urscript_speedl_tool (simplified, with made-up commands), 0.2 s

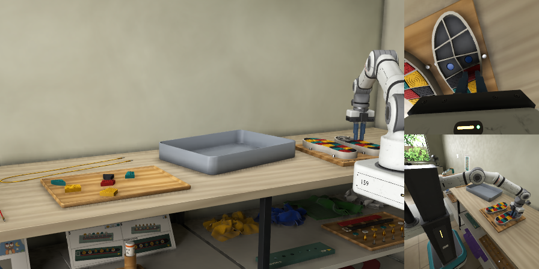R 691 429 2211, 0 100 0, 99 0 14, 16. Base. Camera 492, 0 19 98, 100 -1 0

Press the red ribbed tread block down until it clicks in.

speedl(in_tool([-0.033, -0.072, -0.161, -0.01, 0.01, -0.04]), a=5)
rq_move(124)
set_base([0.000, 0.000, 0.00])
